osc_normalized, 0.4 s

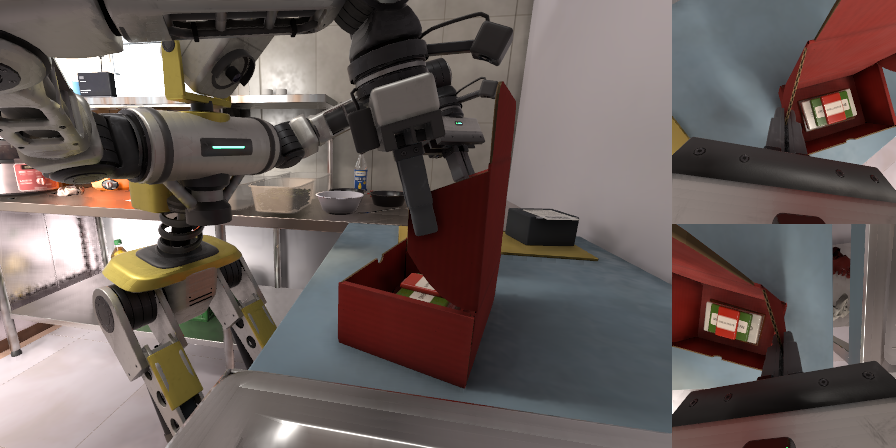R 537 -120 178, 25 13 -96, 49 -87 1, 2. L 520 152 179, 45 -20 -87, -43 -90 -1, 2. Base. Camera 637 -424 249, -53 81 -24, 83 55 1

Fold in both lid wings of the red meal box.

[-0.094, 0.154, -0.039, 0.066, -0.132, -0.750, 1.00, -0.087, -0.186, -0.035, -0.051, -0.135, 0.741, 1.00, 0.000, 0.000, 0.000]
